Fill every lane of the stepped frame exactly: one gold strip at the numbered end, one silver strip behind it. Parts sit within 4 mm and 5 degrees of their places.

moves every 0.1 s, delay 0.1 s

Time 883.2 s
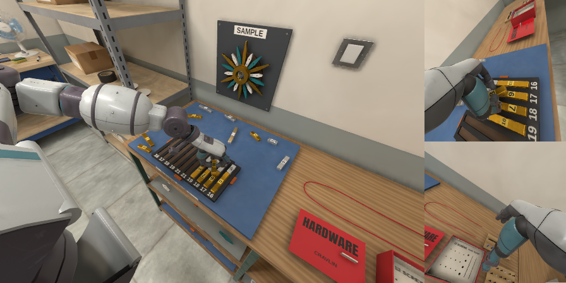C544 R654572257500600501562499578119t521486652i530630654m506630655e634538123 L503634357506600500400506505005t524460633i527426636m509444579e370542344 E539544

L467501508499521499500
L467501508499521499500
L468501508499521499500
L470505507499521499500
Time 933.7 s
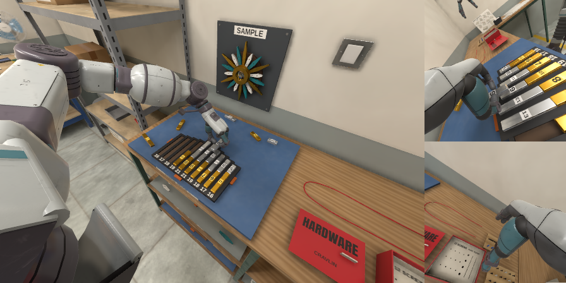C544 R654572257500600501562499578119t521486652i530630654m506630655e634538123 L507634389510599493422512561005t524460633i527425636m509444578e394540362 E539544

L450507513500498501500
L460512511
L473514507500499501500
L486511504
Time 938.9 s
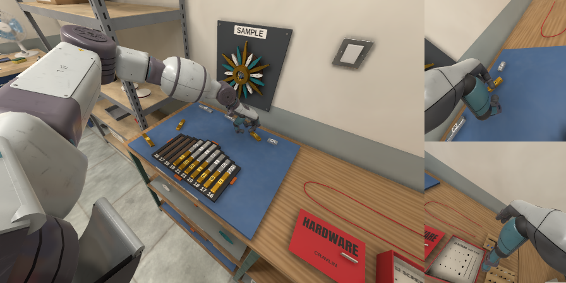C544 R654572257501600501562499578119t521486652i530630654m506630655e634537123 L547634411502600500403502474008t524462634i526421636m509446593e423533373 E539544

L531517509500484501500
L519515506501489501500
L507510504501494501500
L502504501
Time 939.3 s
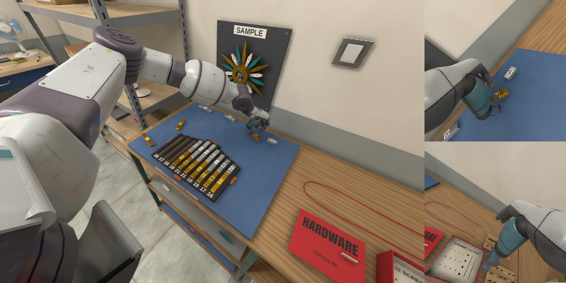C544 R654572257500600501562499578119t521486652i530630654m506630655e634537122 L560639415500600499411499454008t524462634i526421636m509446593e438535376 E539544

hold
hold
L500501500
hold
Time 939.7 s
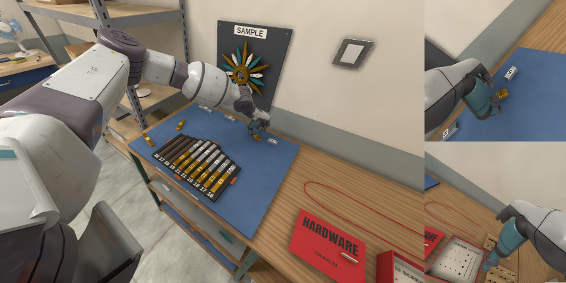C544 R654571257501600501562499578119t521486652i530630654m506630655e634538123 L561640415500600500412500452008t524462634i526421636m509446593e439535376 E539544

hold
hold
L500506500500499500500
L500512501
L500515501
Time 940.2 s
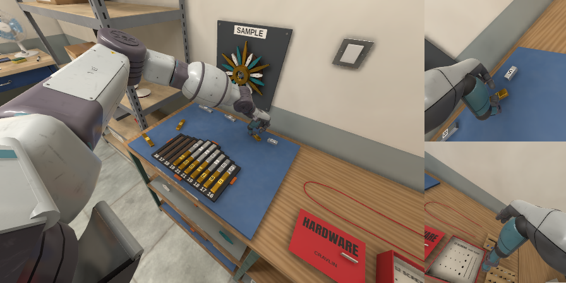C544 R654571257500600501562499578119t521486652i530630654m506630655e634538123 L561641415500600500412500452008t524462634i526421636m509446593e439536376 E539544

L500512501t500499500i500503500
L500507500t500496500i501506500
L500504499
Lt500496500i501506500
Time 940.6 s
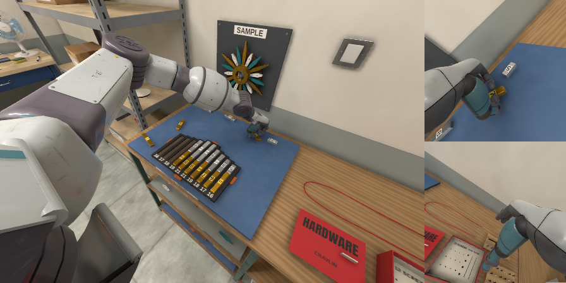C544 R654572257500600501562499578119t521486652i530630654m506630655e634538122 L561646415500600500413500452006t524461634i526424636m509446593e440538376 E539544

L500501500t500500499i500502499m500500499
Lt501498498i501504497m500500497
Lm500501496
Lt501495498i501505498m500500496
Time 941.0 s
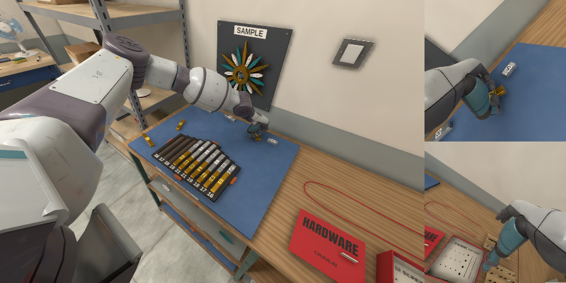C544 R654572257500600501562499578119t521486652i530630654m506630655e634538123 L561646416500600500413500452005t524461633i527426636m509446592e440539377 E539544

L499496499m500500496
L498487499500501500500m500500496
L491479497500504499500t501494498i501506497m500500496e486487498
L480475493500509499500e474484496
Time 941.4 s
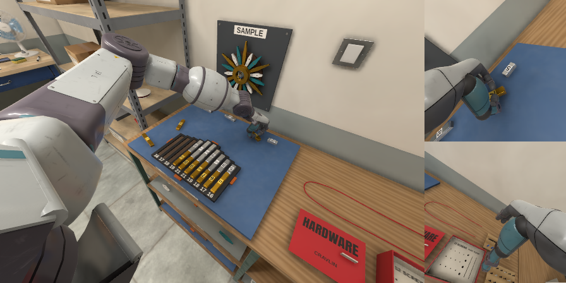C544 R654572257500600501562499578119t521486652i530630654m506630655e634538122 L561644415499600500412500452004t524461633i527426636m509446586e439538376 E539544

L466477488501513499500t501493497i501506497m500500496e458487492
L455482484500515499500e449494489
L448487482500515498500m500500496e442500485
L446494481499516498500e443506483
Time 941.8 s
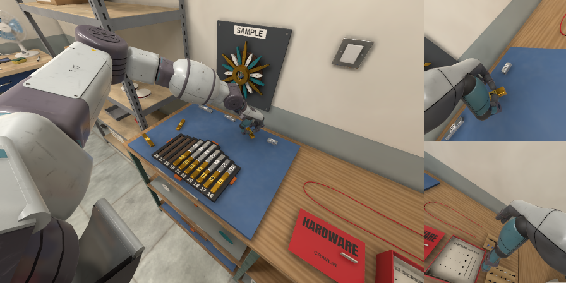C544 R654572257500600501562499578119t521486652i530630654m506630655e634538123 L549636411501600502406501466004t524461634i527426636m509446582e425533374 E539544

L446499480499516499500m500499498e444510480
L447500481499516499500e447512478
L446500481499515499500e449512476
L445501481499516499500e453510475
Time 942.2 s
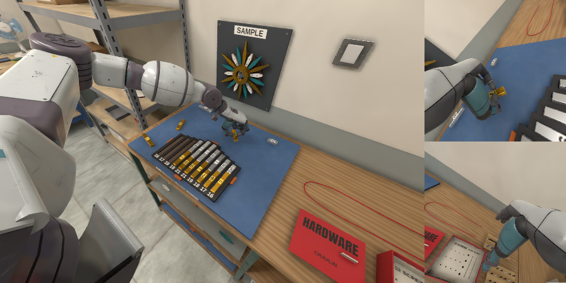C544 R654572257500600501562499578119t521486652i530630654m506630655e634538122 L528634403503600501401504487005t524461634i527426636m509445579e402536366 E539544

L445500481499516499500
L446499481499516499500
L446501480499515499500
L446501481499515499500
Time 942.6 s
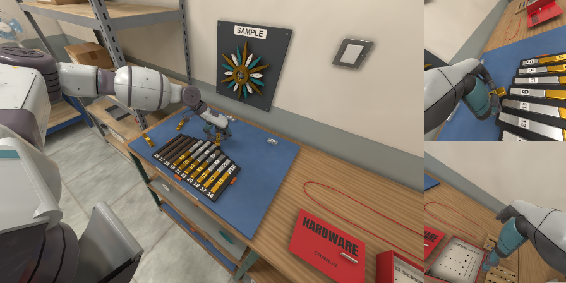C544 R654572257500600501562499578119t521486652i530630654m506630655e634538123 L507634396506600501401505508005t524461634i527426636m509445579e384540355 E539544

L446500482499516499500
L446500481498516500500
L446501481498516500500
L446501481498516500500
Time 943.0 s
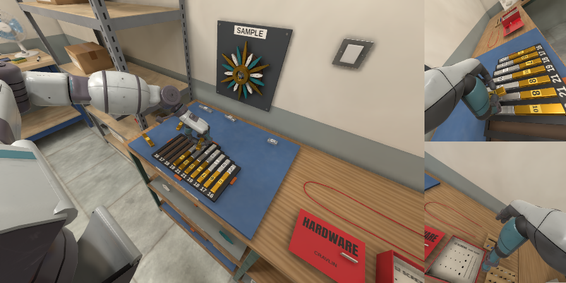C544 R654572257500600501562499578119t521486652i530630654m506630655e634538123 L486634388507600499405507529005t524461634i527426636m509445579e370542344 E539544

L448503482499516499500
L452507484499515499500
L461512487498514500500
L473515492498511501500
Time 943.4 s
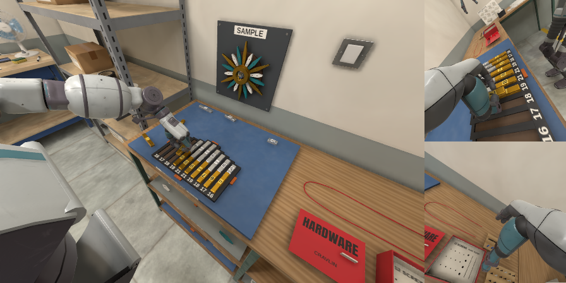C544 R654572257500600501562499578119t521486652i530630654m506630655e634538123 L465635381509600497413509549005t524461634i527426636m509445579e360542334 E539544

L486513496499508501500
hold
L499502499
hold
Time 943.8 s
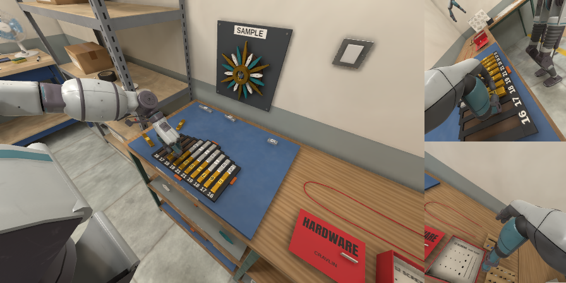C544 R654572257500600501562499578119t521486652i530630654m506630655e634538122 L458640378508600495419510558005t524461634i527426636m509445579e360542333 E539544

hold
hold
hold
hold
L500502501497500502500
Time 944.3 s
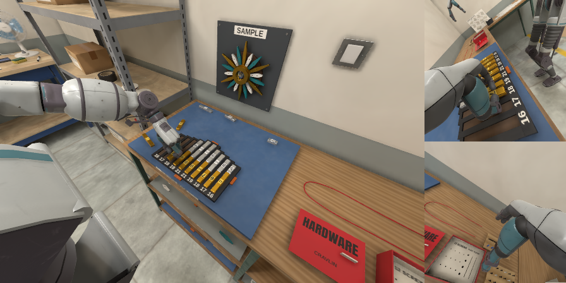C544 R654572257500600501562499578119t521486652i530630654m506630655e634537123 L458640378508600494419510558005t524461634i527426636m509445579e360542333 E539544

L501503501494500504500
L501505501495500504500
L501505501497500503500
L500505500
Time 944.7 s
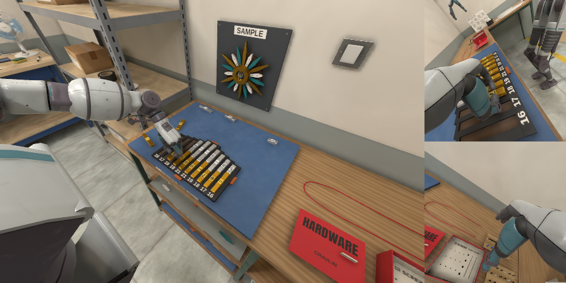C544 R654572257501600501562499578119t521486652i530630654m506630655e634537123 L458641378504599489419510558005t524461634i527426636m509445579e363542336 E539544

L500504500
L500505500
L500504500
L500503500
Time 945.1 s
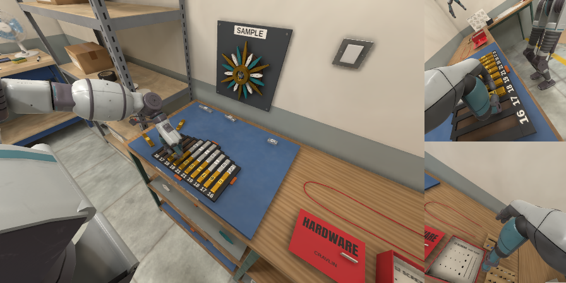C544 R654572257501600501562499578119t521486652i530630654m506630655e634537123 L458643378503599488419509558005t524461634i527426636m509445579e364542337 E539544

hold
L500501500
hold
hold
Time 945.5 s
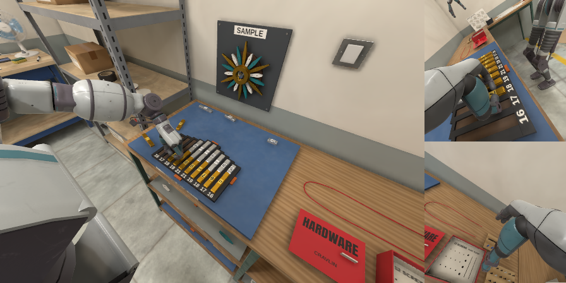C544 R654572257500600501562499578119t521486652i530630654m506630655e634537123 L458644378503599488419509558005t524461633i527426636m509445579e364542337 E539544

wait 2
L500501500t500497499i500503499
Lt500500501i500501500
L500500500t500501500i500499500
L500497500
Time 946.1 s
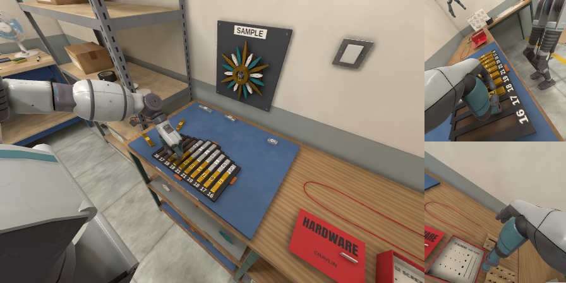C544 R654572257500600501562499578119t521486652i530630654m506630655e634538123 L458644378503599488419509558005t524461633i527426636m509445579e364542338 E539544

L500490501500499500500t500502500i500498500
L501482504500496500500t500503500i499495500m500501505
L504478514500491499500t500501500m500501508
L508480526500485499500m500502509
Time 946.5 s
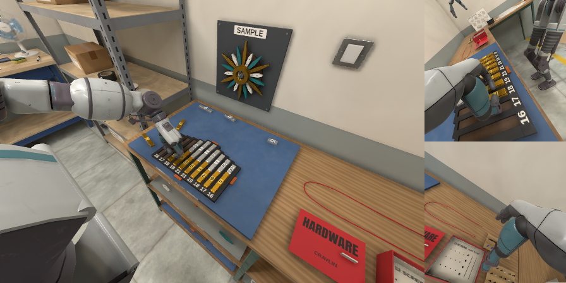C544 R654572257500600501562499578119t521486652i530630654m506630655e634537122 L458640379503599488418509556008t524462634i527423636m509445580e363542336 E539544

L513487540501482499500i500500499m500500508
L516495549501480499500
L518500553501480499500m500499503
L518501554501479499500
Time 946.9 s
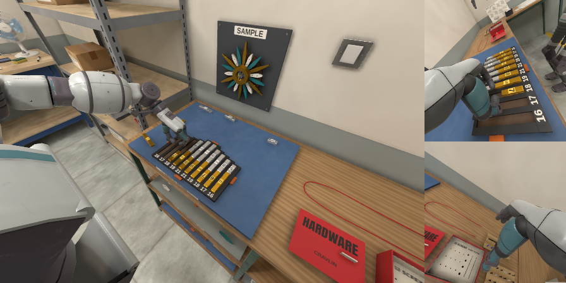C544 R654572257501600501562499578119t521486652i530630654m506630655e634538123 L463634393507599490407510536009t524463634i526421635m509446591e365542338 E539544

L517501553502480499500m500500501e517498519
L517500553502479499500
L518499556503478500500
L519500557502478500500
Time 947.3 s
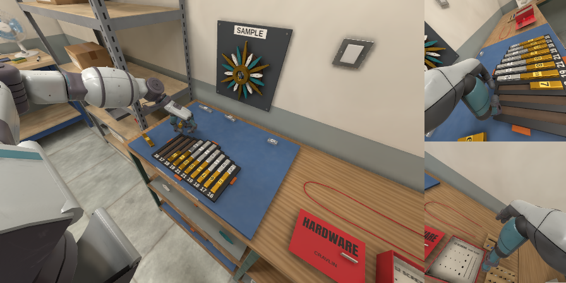C544 R654572257501600501562499578119t521486652i530630654m506630655e634537123 L470635414510599493401511509009t524463634i526421635m509446592e372542345 E539544

L518501554503480500500
L518500554503480500500e525498520
L517501553503479500500e526496519
L518500553503479500500e528496519
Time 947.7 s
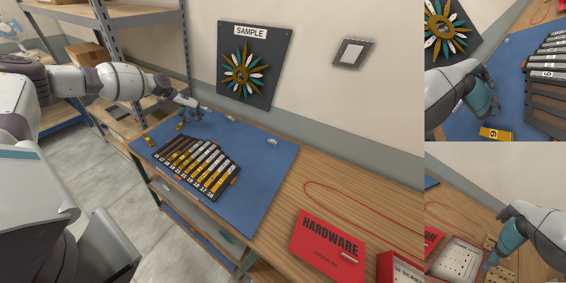C544 R654572257501600501562499578119t521486652i530630654m506630655e634537122 L477635436511599497402510481009t524463634i526421635m509446592e382542353 E539544

L518500553503479500500e530497519
L518501553502480500500e534497520
L518501554502479501500
L519501553502479501500
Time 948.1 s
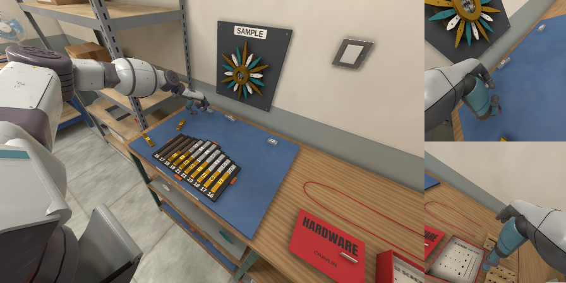C544 R654572257501600501562499578119t521486652i530630654m506630655e634537123 L484635458511599502412511454009t524463634i526421635m509446592e394541362 E539544

L518507549503479501500
L515513543503480501500
L511516532503483501500
L507515520502488501500e524504509
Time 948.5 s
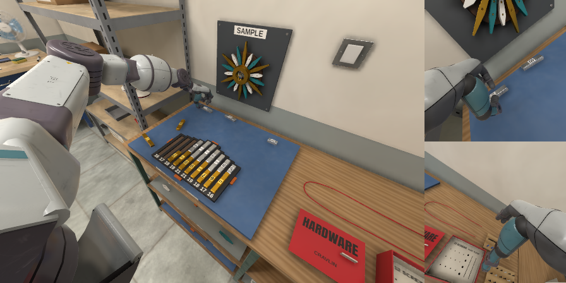C544 R654572257501600501562499578119t521486652i530630654m506630655e634537123 L491637477510599506428511432009t524463634i526421635m509446592e411540370 E539544

L502511509502493501500e511503504
hold
hold
hold
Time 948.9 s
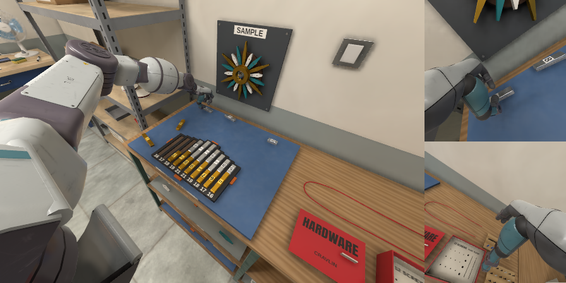C544 R654572257500600501562499578119t521486652i530630654m506630655e634537122 L492641483508599509436512424009t524463634i526421635m509446592e417541372 E539544

hold
hold
L500506500
L499511500
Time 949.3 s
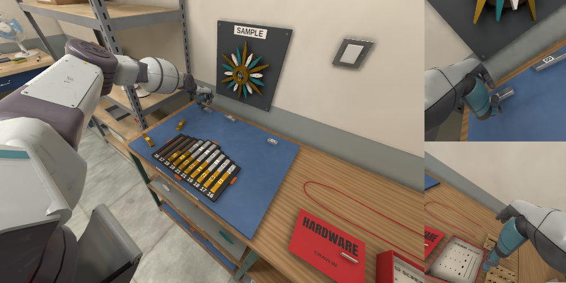C544 R654572257500600501562499578119t521486652i530630654m506630655e634538123 L492641483508599510436512424009t524463634i526421635m509446592e417541372 E539544

L499514500
L499512501t500498500i500501500
L500507501t500495499i500505500
L500504500t500495500
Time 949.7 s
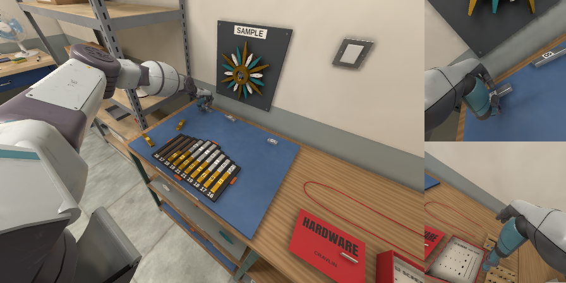C544 R654572257500600501562499578119t521486652i530630654m506630655e634538123 L492645483508599510436512424008t524462634i526421635m509446592e418544372 E539544

Li501505500
Lt500501499i500501499
L500501500t501499498i501503498m500500499
Lt501496497i501504497m500501496
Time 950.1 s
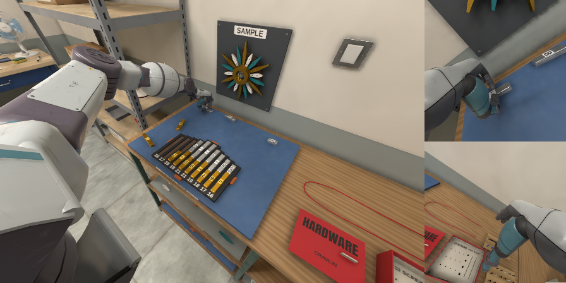C544 R654572257500600501562499578119t521486652i530630654m506630655e634537123 L492646483508599510436512424004t524460634i527425636m509446592e419545372 E539544

Li501504498
L500495499t500494498i500505498m500500496
L499487499500502500500m500500496
L498479493500506500500i501505498m500500496
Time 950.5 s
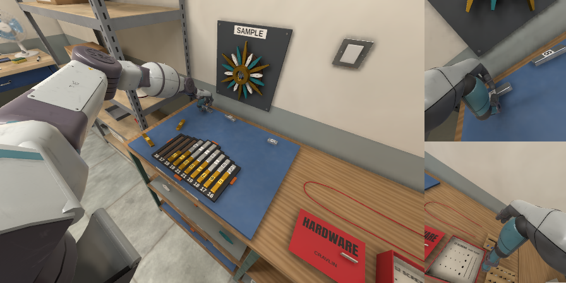C544 R654572257500600501562499578119t521486652i530630654m506630655e634537122 L492646483508599510436512424004t524460633i527425635m509447588e418545372 E539544

L495476483500512500500m500500496
L493477473500517500500e467495487
L490481464500519500500t501495498m500500496
L490488458499520499500
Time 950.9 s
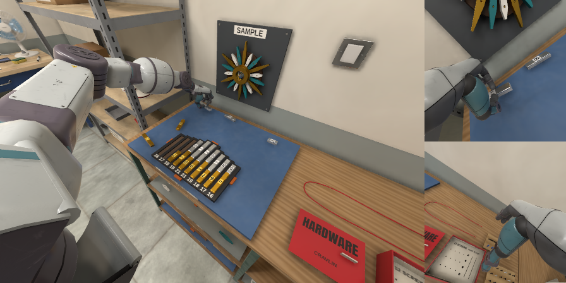C544 R654572257500600501562499578119t521486652i530630654m506630655e634538122 L491637477508599509426512434004t524460633i527425635m509446583e409542369 E539544

L489494455499521499500
L490499456499521499500m500498498
L490500456499521500500
L490501456499521500500e478501487
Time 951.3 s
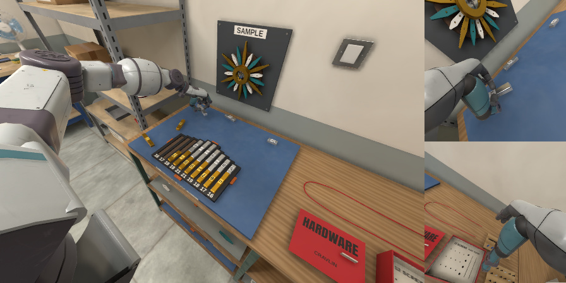C544 R654572257500600501562499578119t521486652i530630654m506630655e634538123 L487634460511599507411513457004t524460633i527425635m509446580e395544362 E539544

L489500455499521500500e480499488
L489500455498521500500e481499487
L489501455498521500500e483500489
L490501456498521500500
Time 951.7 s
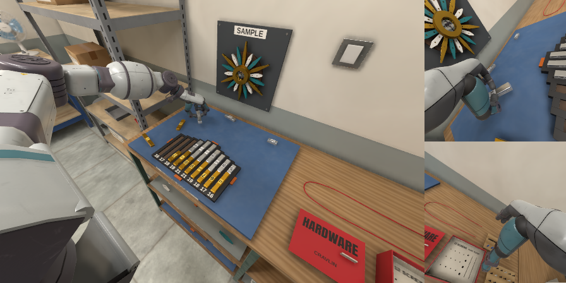C544 R654572258500600501562499578119t521486652i530630654m506630655e634537123 L483634442512599504402512484005t524460633i527425635m509444579e386544357 E539544

L490501456499521500500
L490499456499521500500
L490501455499521500500
L490500456498521500500
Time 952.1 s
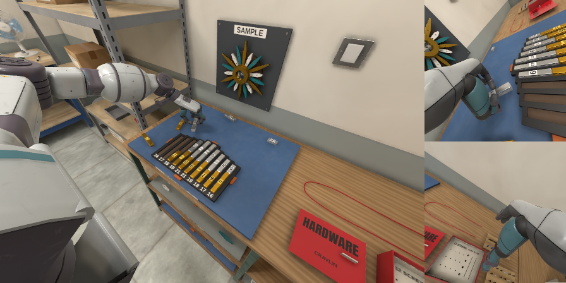C544 R654571257500600501562499578119t521486652i530630654m506630655e634538122 L479634424512599500401512512005t524460633i527425635m509444579e379543352 E539544

L490501456498521500500
L490503458498521500500
L492508461499521500500
L494513468499519500500
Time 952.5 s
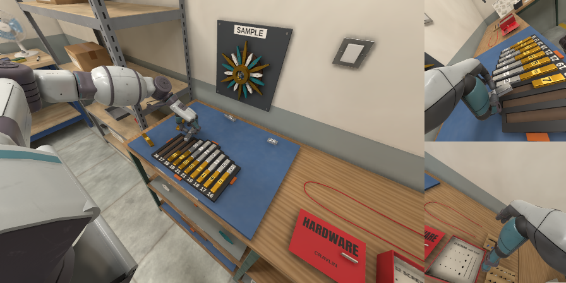C544 R654571257500600501562499578119t521486652i530630654m506630655e634538122 L475634407512599496409512539005t524460633i527425635m509444579e375543348 E539544

L495516478499515500500
L497512488499509501500e507499506
L499507495499504501500
hold
